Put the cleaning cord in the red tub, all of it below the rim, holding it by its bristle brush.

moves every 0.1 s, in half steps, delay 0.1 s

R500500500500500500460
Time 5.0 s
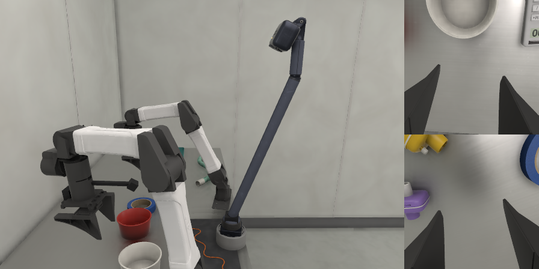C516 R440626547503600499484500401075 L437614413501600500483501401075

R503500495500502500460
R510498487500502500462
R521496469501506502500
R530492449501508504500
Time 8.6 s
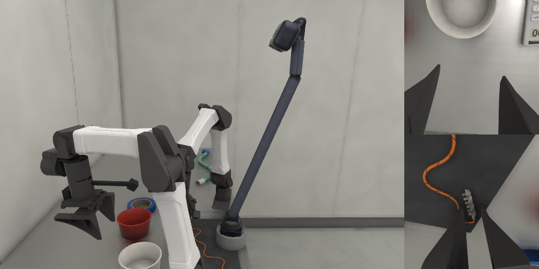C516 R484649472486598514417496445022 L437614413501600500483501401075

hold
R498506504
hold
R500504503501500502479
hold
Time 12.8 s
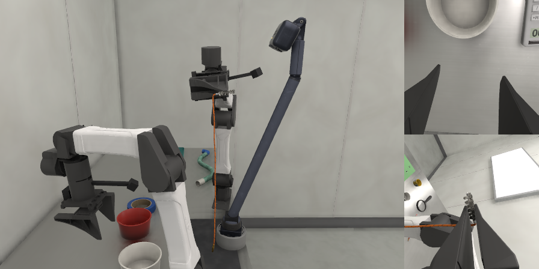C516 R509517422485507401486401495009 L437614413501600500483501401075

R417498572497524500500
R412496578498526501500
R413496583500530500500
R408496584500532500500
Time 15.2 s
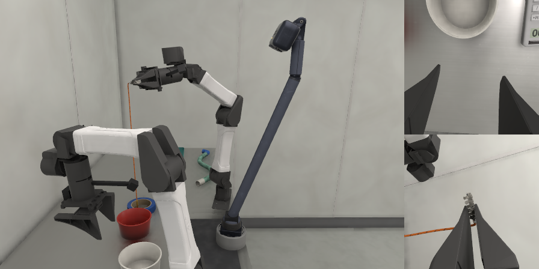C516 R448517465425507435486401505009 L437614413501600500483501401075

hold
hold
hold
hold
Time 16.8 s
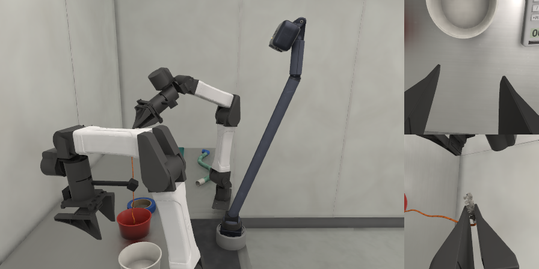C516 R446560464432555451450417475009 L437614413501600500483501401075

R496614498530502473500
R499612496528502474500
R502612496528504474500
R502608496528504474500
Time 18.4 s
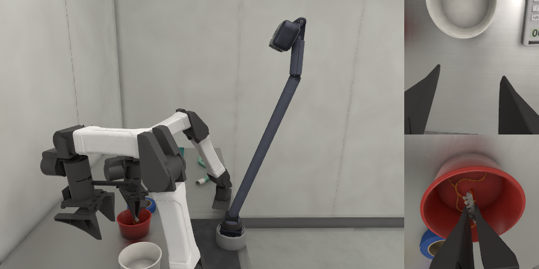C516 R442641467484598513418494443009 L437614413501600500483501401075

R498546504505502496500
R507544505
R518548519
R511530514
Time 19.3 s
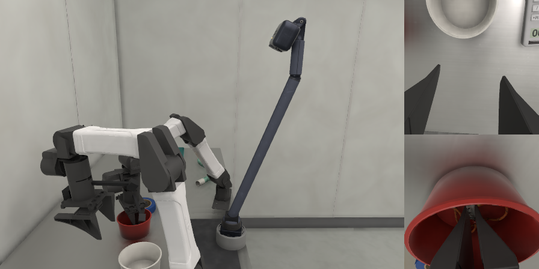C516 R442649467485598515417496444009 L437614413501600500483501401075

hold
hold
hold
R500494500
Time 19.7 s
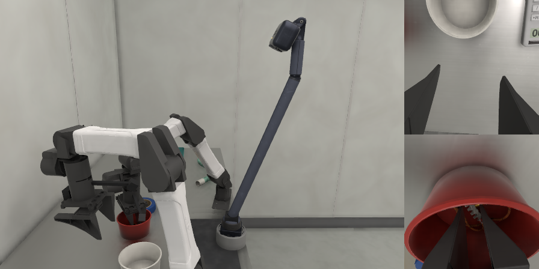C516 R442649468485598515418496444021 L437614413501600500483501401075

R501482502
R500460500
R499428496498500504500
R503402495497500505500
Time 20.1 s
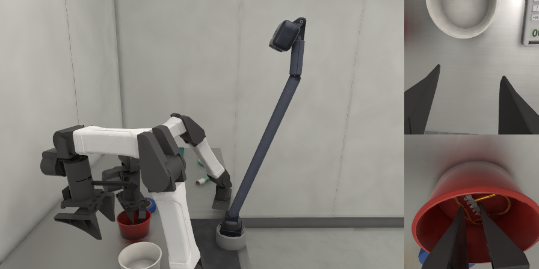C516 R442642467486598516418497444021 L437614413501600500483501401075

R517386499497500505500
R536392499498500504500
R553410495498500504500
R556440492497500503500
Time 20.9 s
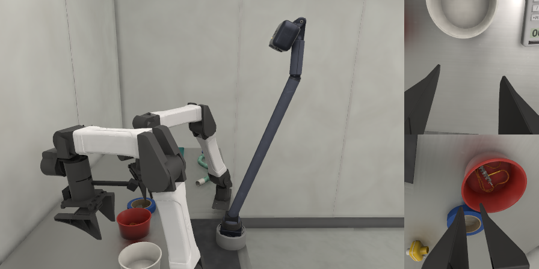C516 R454618466483598513418493444021 L437614413501600500483501401075

hold
hold
hold
hold
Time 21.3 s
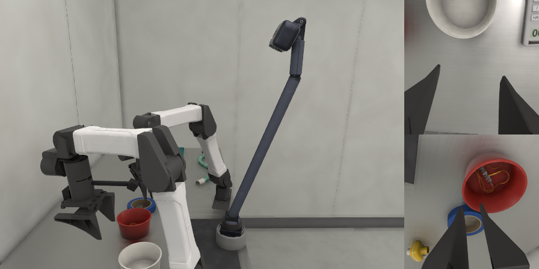C516 R454618466483598513418493444021 L437614413501600500483501401075

hold
hold
hold
hold
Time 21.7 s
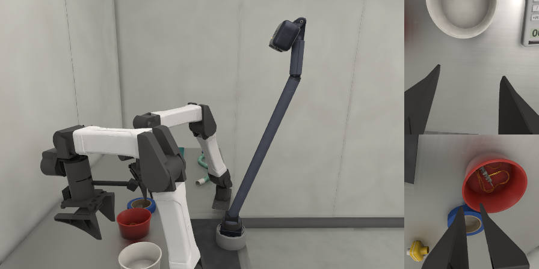C516 R454618466483598513418493444021 L437614413501600500483501401075

done
